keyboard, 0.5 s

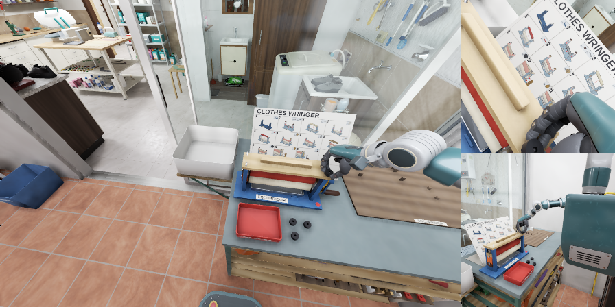R 333 433 331, 0 100 0, -29 1 96, 18, tips 16 30 124, 24 63 126, 6 63 125, -10 41 57, -22 41 52. Base. Camera 634, 0 72 69, 100 0 0

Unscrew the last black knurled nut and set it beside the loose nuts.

> w1 q44 x15 thumb 0 -1 0 little 0 1 -1
